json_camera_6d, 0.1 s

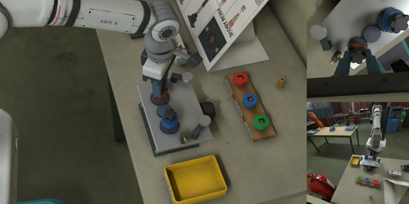R 17 -41 1214, 0 59 80, -38 74 -55, 29. Camera 1072, 0 -59 -81
{"arm": {"position": [0.017, -0.041, 1.214], "rotation": [0.923, 0.310, -0.229, -0.385, 0.743, -0.548], "gripper": 0.029}}

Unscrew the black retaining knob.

{"arm": {"position": [0.017, -0.041, 1.213], "rotation": [0.996, -0.069, 0.050, 0.085, 0.802, -0.592], "gripper": 0.039}}
